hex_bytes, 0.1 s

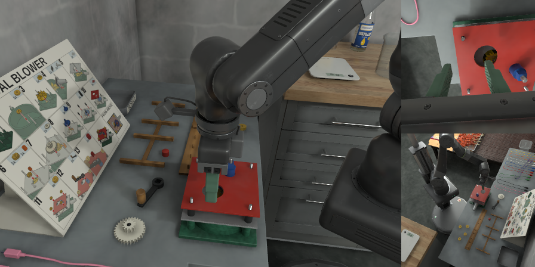R 35 381 406, 0 100 1, 12 -1 99, 50. Base. Camera 514, 2 55 83, 100 -3 0

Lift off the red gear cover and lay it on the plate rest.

8057FB8258008008008BD800800800
